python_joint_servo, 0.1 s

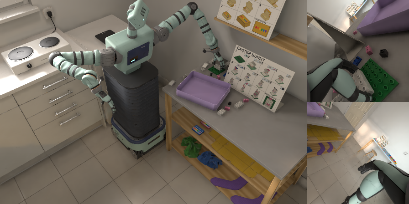R joints 105 134 -93 132 114 -58 26, 378 -419 212, 0 0 -100, 99 17 0, 81, tips 13 -10 103, 18 89 104, 3 90 105. L joints 23 115 -58 106 137 -4 -28, 406 540 27, 2 0 -100, -100 2 -2, 59, tips 13 -4 104, 18 -76 106, 3 -76 106. Torso joints 178. Base. Camera 1416 -872 1298, -57 43 -70, 64 77 -5
right.servo_j([1.837, 2.341, -1.615, 2.301, 1.995, -1.018, 0.462])
right.gripper.move(0.081)
right.move_thumb(0.013, -0.010, 0.103)
right.move_index(0.018, 0.089, 0.104)
right.move_middle(0.003, 0.090, 0.105)
left.servo_j([0.407, 2.011, -1.014, 1.849, 2.399, -0.075, -0.494])
left.gripper.move(0.059)
left.move_thumb(0.013, -0.004, 0.104)
left.move_index(0.018, -0.076, 0.106)
left.move_middle(0.003, -0.076, 0.106)
torso.move(0.178)
base.move(0.000, 0.000, 0.000)

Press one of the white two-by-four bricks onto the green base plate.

right.servo_j([1.837, 2.341, -1.614, 2.301, 1.995, -1.018, 0.462])
left.servo_j([0.378, 2.009, -0.987, 1.849, 2.374, -0.070, -0.471])
left.move_thumb(0.013, -0.003, 0.104)
left.move_index(0.018, -0.077, 0.106)
left.move_middle(0.003, -0.077, 0.106)
